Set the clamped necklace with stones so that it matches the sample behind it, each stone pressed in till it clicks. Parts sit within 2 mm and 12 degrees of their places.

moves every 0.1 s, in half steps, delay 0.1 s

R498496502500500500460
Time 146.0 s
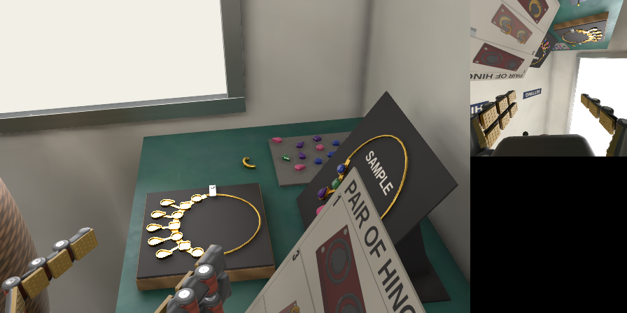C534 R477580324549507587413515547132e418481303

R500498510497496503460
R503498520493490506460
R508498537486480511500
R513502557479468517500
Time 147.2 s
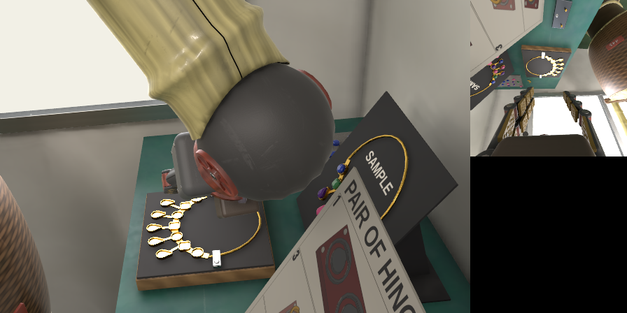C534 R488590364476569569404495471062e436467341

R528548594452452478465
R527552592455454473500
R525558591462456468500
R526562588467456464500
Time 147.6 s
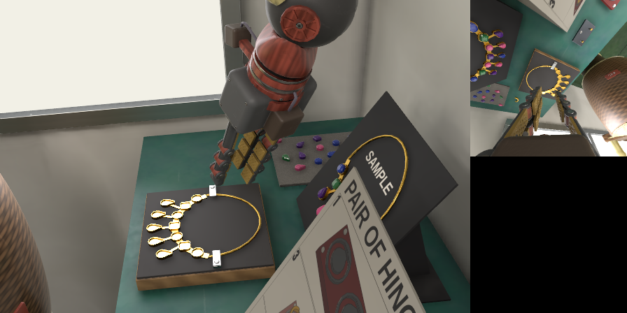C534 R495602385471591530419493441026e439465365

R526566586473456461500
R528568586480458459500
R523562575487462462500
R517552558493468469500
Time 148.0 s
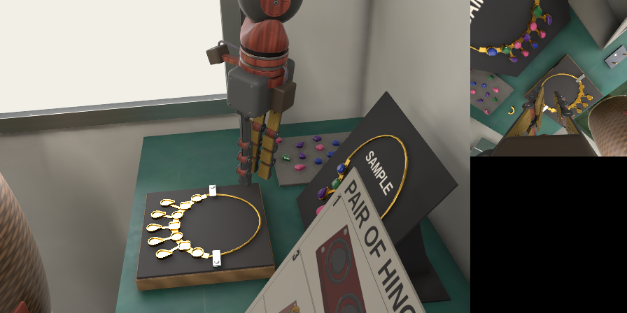C534 R501617404492600505441499419022e439468384

R509536539497478478500
R505522523499488486500
R502510510500494492500
hold
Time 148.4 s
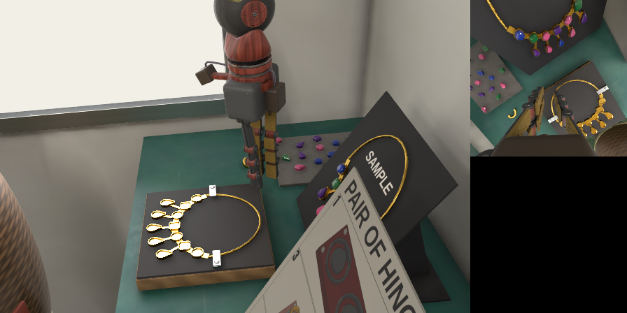C534 R504624413505600501454504411022e440471392

R497498497
hold
hold
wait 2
R495494495
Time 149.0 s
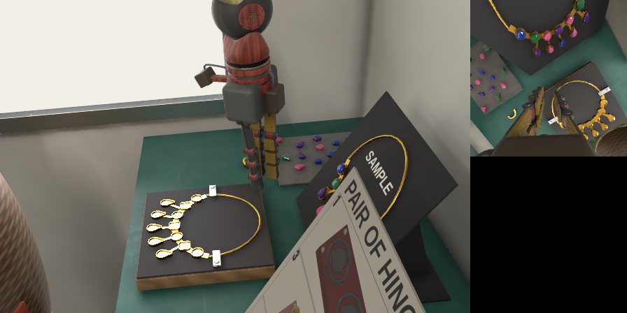C534 R504624413506600502455505411022e440471392

hold
hold
hold
R504498507500504500500
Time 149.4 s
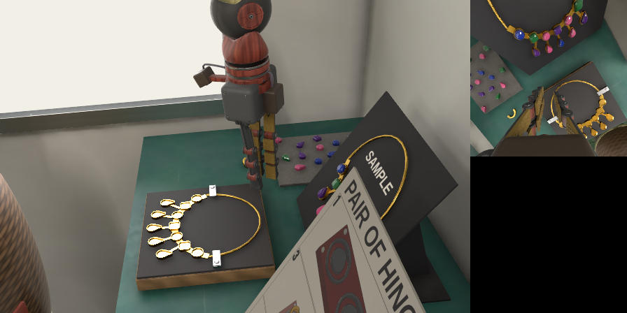C534 R504624412506600502455505411022e439471392

R513498520500508500500
R523500538500514502500
R532502552500520502500
R542504566500528502500
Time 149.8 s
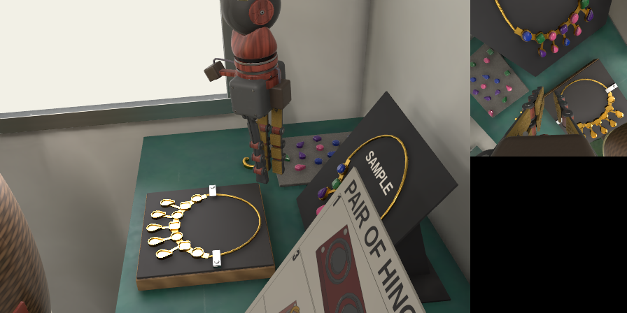C534 R508625418505600501448504415022e441473394

R548504573502532502500
R550506577502532502500
R548508577500532502500
R548512577500532502500
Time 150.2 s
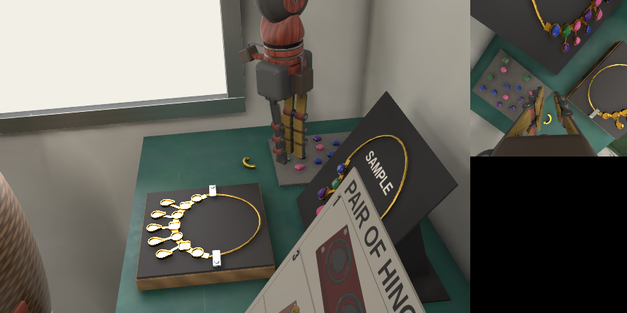C534 R519627434503600501429503429022e447481403

R549512579502530502500
R548514577502530502500
R548514575500530502500
R541512562500526502500
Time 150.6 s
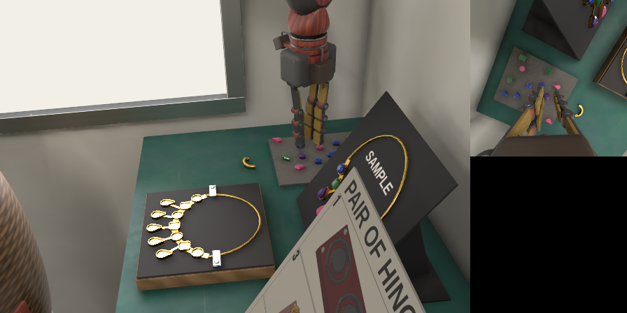C534 R530630451501600500415501448022e455493413

R530508551502522500500
R518504533502514500500
R510500518502508498500
R503498505
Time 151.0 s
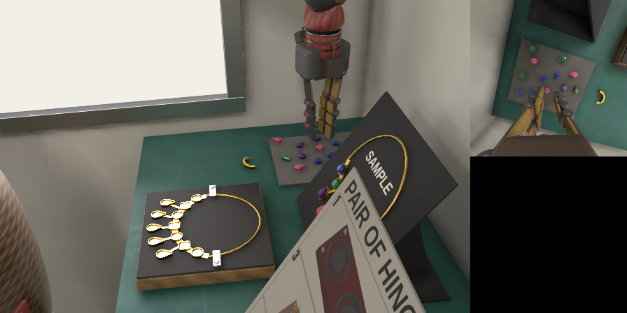C534 R536633461499600499408499460022e459504419

hold
R498496498500500500500
hold
hold
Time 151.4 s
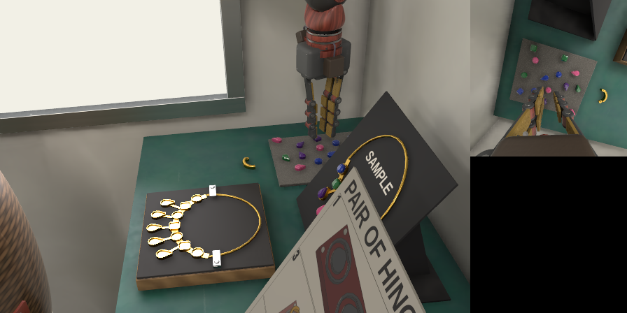C534 R537633462500600500408500461022e459505419

hold
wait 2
R496494499
hold
hold
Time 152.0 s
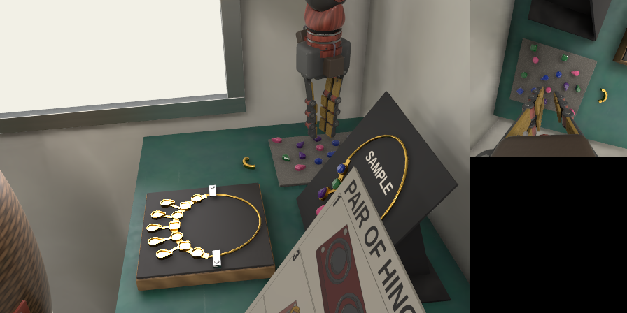C534 R537633462500600500408500461022e459505419

R498496498
hold
R498506498
R499522496
R499530494
R499524496
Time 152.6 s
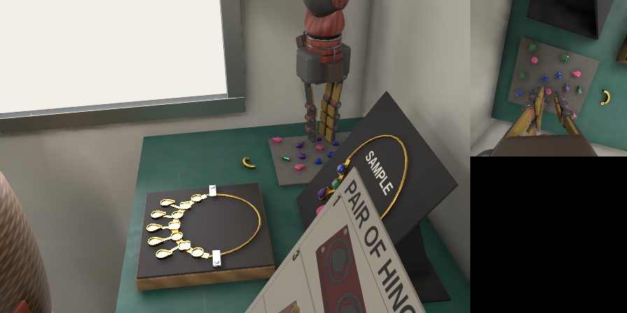C534 R537636461500600499408500461022e460506420

R498516498
R496512499
R498506498
R498504498
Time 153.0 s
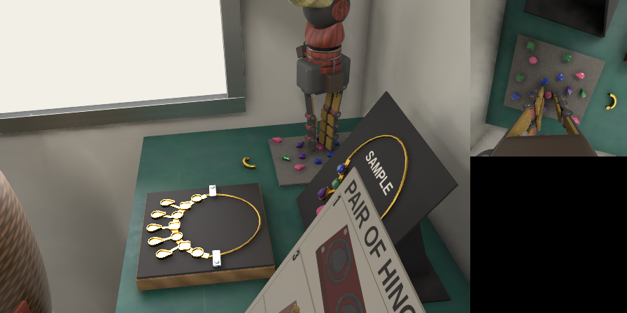C534 R537641461500600499408500461022e461510420

hold
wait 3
R498500498
R498502498
hold
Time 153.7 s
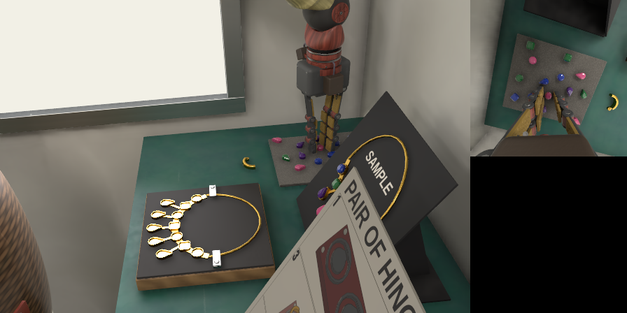C534 R537642461500600500408500461022e461510420

hold
hold
R498498498
R496496499500500500490
R498496498500500500489
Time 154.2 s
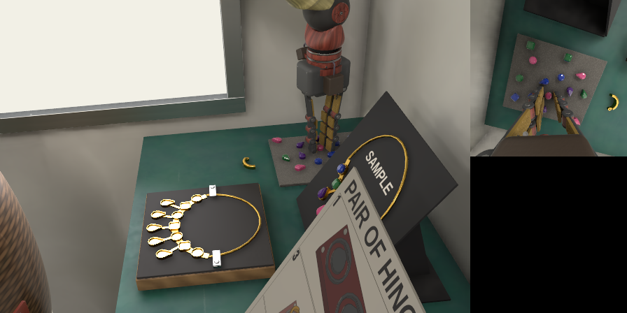C534 R537642461500600500408500461022e461511420

hold
hold
R496494499
hold
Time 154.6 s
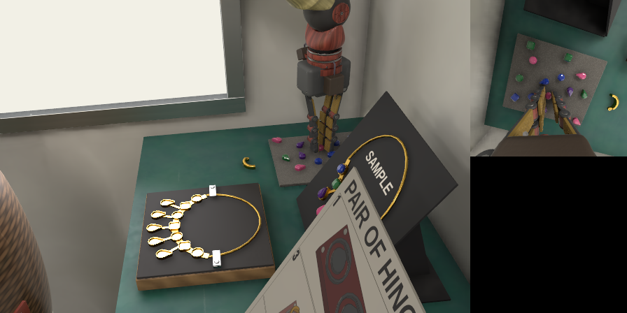C534 R537642461500600500408500461014e461511420

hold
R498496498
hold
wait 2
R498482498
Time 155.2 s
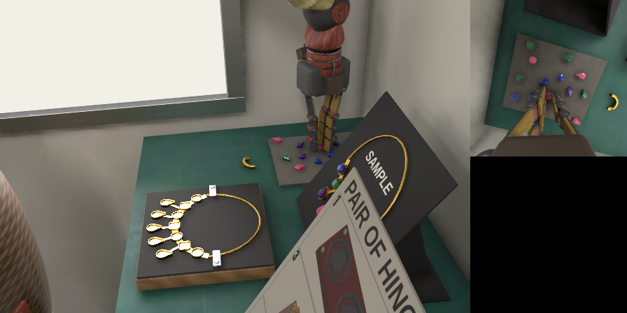C534 R537642461500600500408500461014e461510420

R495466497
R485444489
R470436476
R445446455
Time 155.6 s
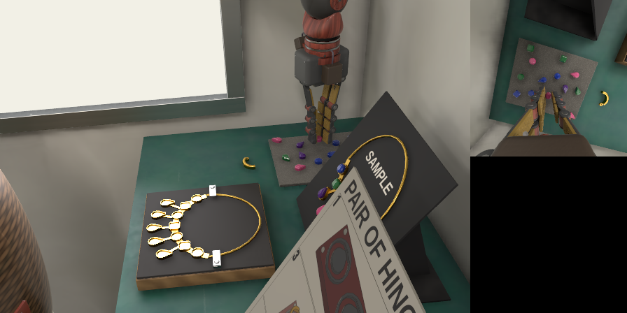C534 R535634460500600500408500461015e459505419

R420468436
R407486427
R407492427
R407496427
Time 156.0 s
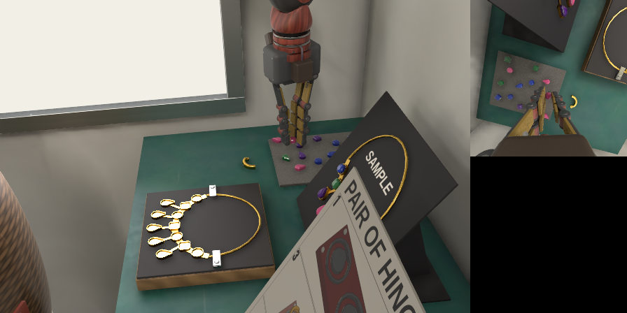C534 R518628447501600500408501461014e450488412

R407498427
R407498425
R407496425498502502500
R407496427
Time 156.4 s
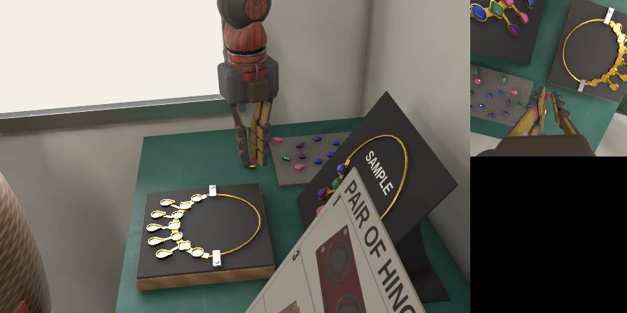C534 R499628431501600500408501461014e441477404

R407496427
R407498427
R410498430
R423500440
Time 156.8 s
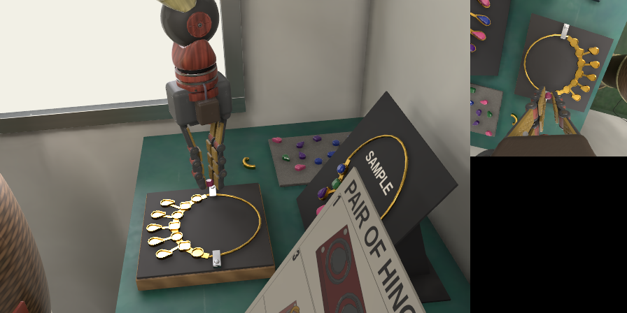C534 R479628416500600500408500462014e432468396

R440502452
R462506468
R478508483
R490502494500500500500
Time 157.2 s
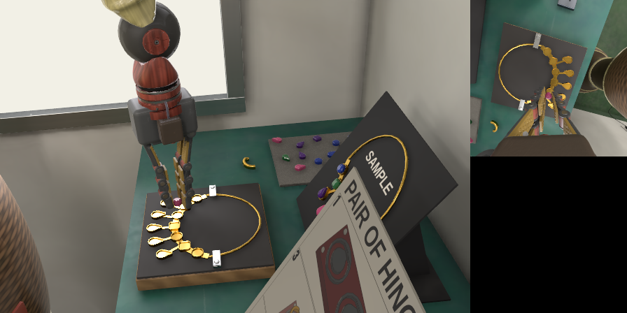C534 R468630406500600500408500462014e427465391

R495498497
hold
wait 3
R498498500
R498500500
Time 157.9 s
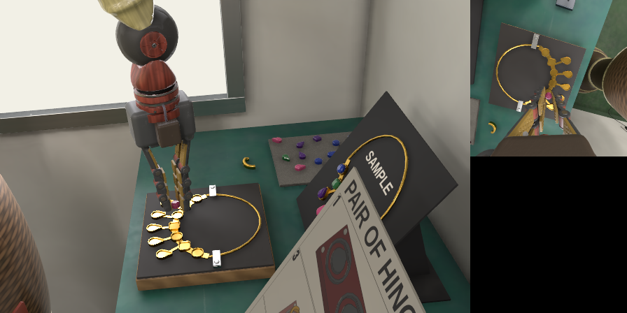C534 R468630406500600500408500462014e427465391

hold
hold
hold
R498504498
R496512501
